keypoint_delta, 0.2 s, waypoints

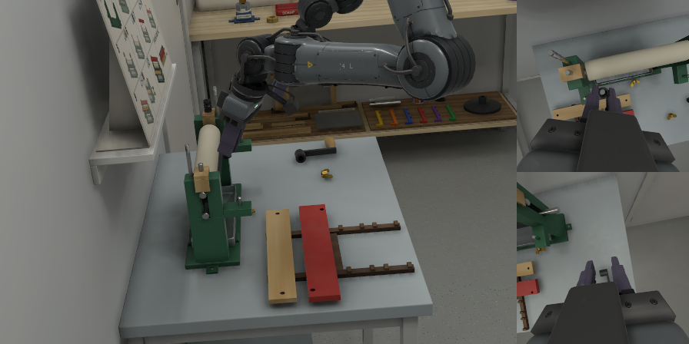R -9 692 1844, -47 88 0, -1 0 100, 32. L -116 653 1433, -38 92 12, 37 3 93, 17. Base. Camera 1648, -4 45 89, 100 9 0

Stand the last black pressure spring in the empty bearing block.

R500500500 L483476479472492469493493498 B500500500
